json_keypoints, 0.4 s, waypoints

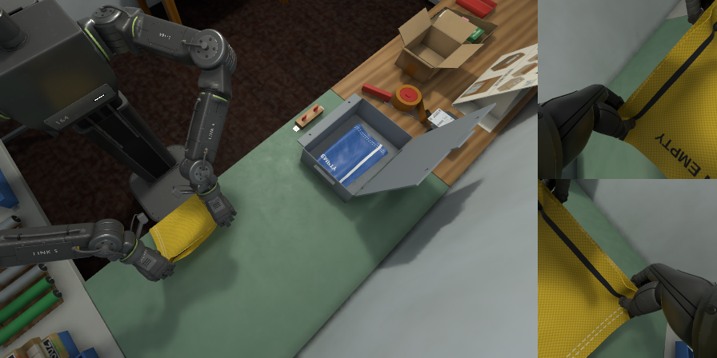R 606 -99 166, 1 1 -100, 98 18 1, 0, tips 14 37 103, 18 49 105, 3 47 104, -10 44 102, -23 46 92. L 607 100 166, 1 0 -100, -98 17 -1, 0, tips 13 -37 102, 17 -49 105, 4 -48 104, -10 -44 102, -24 -46 92. Base. Camera 829 104 951, -26 23 -94, 67 75 -1
{"right": {"points": [605.3, -99.8, 286.1, 596.4, -100.9, 166.0, 616.1, -97.3, 166.2], "thumb": [13.9, 37.4, 102.6], "index": [18.0, 49.3, 104.8], "middle": [3.1, 47.4, 103.9], "ring": [-10.3, 44.5, 102.3], "little": [-23.0, 45.9, 91.6]}, "left": {"points": [605.7, 100.2, 286.1, 596.9, 101.5, 166.0, 616.6, 98.1, 166.2], "thumb": [13.4, -36.8, 102.5], "index": [17.2, -48.8, 105.1], "middle": [3.7, -47.9, 104.3], "ring": [-10.0, -44.1, 102.4], "little": [-23.6, -45.8, 91.8]}, "base": [0.0, 0.0, 0.000]}

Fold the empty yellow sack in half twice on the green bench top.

{"right": {"points": [672.8, -102.4, 251.4, 684.7, -100.1, 131.5, 704.6, -96.6, 135.3], "thumb": [13.9, 42.0, 101.2], "index": [17.6, 44.5, 103.1], "middle": [3.1, 46.8, 103.7]}, "left": {"points": [673.1, 104.0, 252.7, 685.6, 102.5, 132.9, 705.3, 99.0, 136.8], "thumb": [13.7, -41.7, 100.5], "index": [17.6, -43.9, 103.9], "middle": [3.7, -48.0, 103.7]}, "base": [0.1, 0.1, 0.000]}
